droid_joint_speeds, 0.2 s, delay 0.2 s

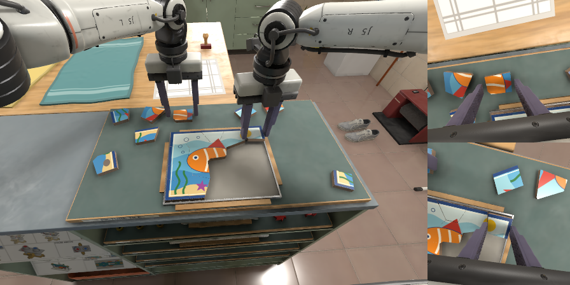R joints 104 32 -107 92 -79 80 54, 492 -146 51, 0 0 -100, 7 -100 0, 50. L joints 99 1 -113 44 -67 82 39, 597 50 46, 0 1 -100, -1 -100 -1, 71. Torso joints 353. Base. Head -5 50. Camera 146 -7 437, 64 -5 -77, -8 -100 0

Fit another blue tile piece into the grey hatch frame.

[-0.02, 0.22, -0.02, 0.05, 0.13, -0.25, -0.19, 0.62, -0.01, -0.02, 0.00, -0.03, 0.00, 0.00, -0.01, 0.45, -0.003, 0.000, 0.000, 0.00, 0.00, 0.00]
